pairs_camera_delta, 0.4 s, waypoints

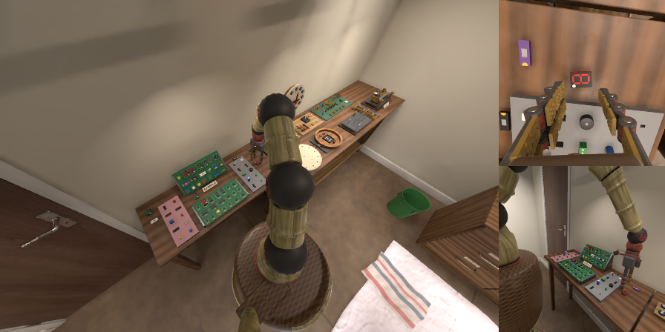R 53 -46 1135, -1 59 81, 74 54 -39, 48. Base. Camera 959, 0 -59 -81

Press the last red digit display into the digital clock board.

position x=+9 y=+3 z=+19 rotation rx=+0.4 ry=+0.3 rz=-0.2 | base forward=+0 left=-1 turn_left=+0.0
